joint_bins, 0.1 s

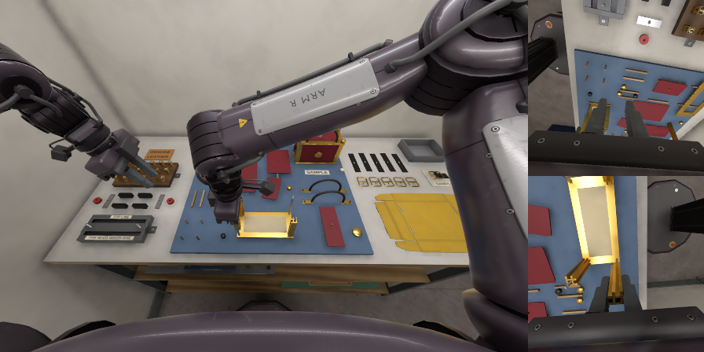R joints 121 -2 -110 103 -62 25 107, 365 82 138, 0 0 -100, -100 1 0, 17. L joints 135 72 -123 109 -82 30 43, 435 302 215, 3 -34 -94, 100 9 0, 27. Torso joints 741. Base. Head 0 50. Camera 132 3 588, 64 0 -77, 0 -100 0

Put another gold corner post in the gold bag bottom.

123 126 125 127 130 123 128 1 128 128 128 128 128 128 128 62 128 128 128 128 128 128
